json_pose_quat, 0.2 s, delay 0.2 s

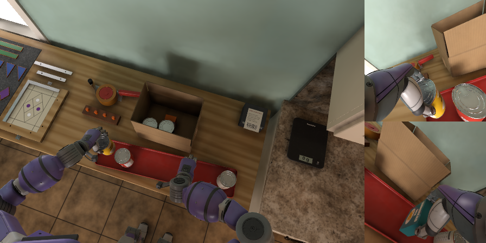R 440 -102 141, -1 -11 -99, 100 8 -2, 69, tips 16 9 124, 21 93 126, 4 92 125, -13 85 122. L 439 297 148, 3 -15 -99, -97 -22 1, 65, tips 15 -8 124, 21 -86 125, 4 -88 125, -13 -83 122. Base. Camera 281 -128 1219, 33 10 -94, 31 -95 1
{"right": {"position": [0.440, -0.102, 0.141], "rotation": [0.034, 0.677, 0.733, -0.046], "gripper": 0.069, "thumb": [0.016, 0.009, 0.124], "index": [0.021, 0.093, 0.126], "middle": [0.004, 0.092, 0.125], "ring": [-0.013, 0.085, 0.122]}, "left": {"position": [0.439, 0.297, 0.148], "rotation": [0.050, 0.780, -0.621, 0.058], "gripper": 0.065, "thumb": [0.015, -0.008, 0.124], "index": [0.021, -0.086, 0.125], "middle": [0.004, -0.088, 0.125], "ring": [-0.013, -0.083, 0.122]}, "base": [0.000, 0.000, 0.000]}

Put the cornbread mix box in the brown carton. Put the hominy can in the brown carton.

{"right": {"position": [0.464, -0.072, 0.207], "rotation": [0.014, 0.512, 0.854, -0.085], "gripper": 0.054, "thumb": [0.016, 0.027, 0.122], "index": [0.021, 0.082, 0.125], "middle": [0.004, 0.084, 0.125], "ring": [-0.013, 0.086, 0.122]}, "left": {"position": [0.439, 0.288, 0.215], "rotation": [0.063, 0.707, -0.703, 0.042], "gripper": 0.050, "thumb": [0.016, -0.050, 0.114], "index": [0.020, -0.063, 0.122], "middle": [0.005, -0.072, 0.123], "ring": [-0.012, -0.077, 0.122]}}
